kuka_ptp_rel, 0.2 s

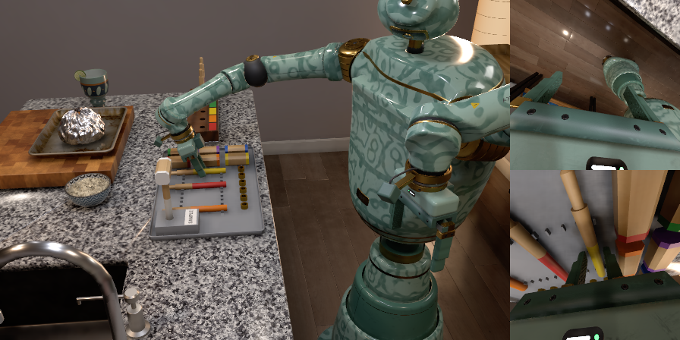R joints 78 46 -87 61 133 -115 69, 485 -380 20, -34 9 -94, -27 -96 1, 30. L joints 18 135 -13 127 152 -81 42, 297 402 273, 0 0 -100, 0 -100 0, 110. Torso joints 387. Base. Camera 776 964 837, -28 -81 -52, -94 34 -2

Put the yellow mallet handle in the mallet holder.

R: PTP_REL {A1 -0.05, A2 -0.20, A3 0.02, A4 -0.48, A5 0.03, A6 -0.10, A7 -0.27}
R: GRIP(0.0)
